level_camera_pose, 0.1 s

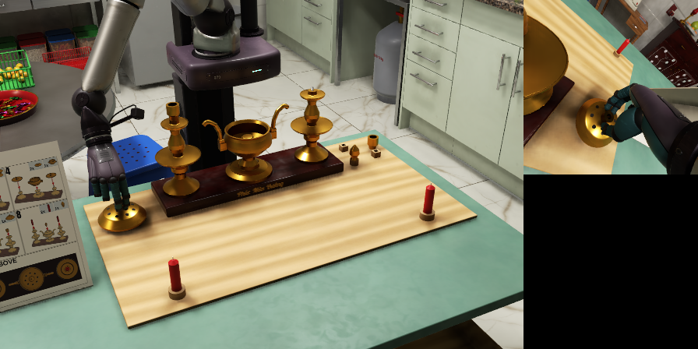R -348 748 1180, 0 100 0, 40 0 -92, 24, tips 15 26 124, 24 66 125, 6 63 125, -10 40 66, -22 39 60. Base. Camera 809, -1 50 86, 100 3 0
R413687545500600500540500408024t500500500i500500500m500500500r500500500l500500500 B500500500

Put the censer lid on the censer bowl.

R413687545500600500540500408017t500504500i500496500m500495500
